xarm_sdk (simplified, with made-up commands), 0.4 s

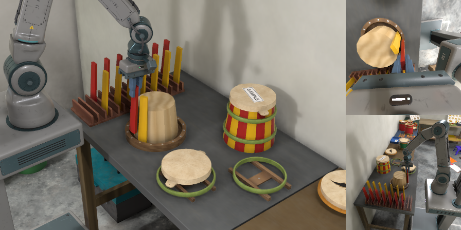R 364 -142 200, -10 6 -99, -99 3 10, 10. Camera -479 -1368 1071, 53 65 -54, 78 -63 1
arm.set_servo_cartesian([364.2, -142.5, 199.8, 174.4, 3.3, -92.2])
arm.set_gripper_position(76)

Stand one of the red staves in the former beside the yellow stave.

arm.set_servo_cartesian([374.0, -142.9, 182.8, 174.3, 3.3, -92.2])
arm.set_gripper_position(0)
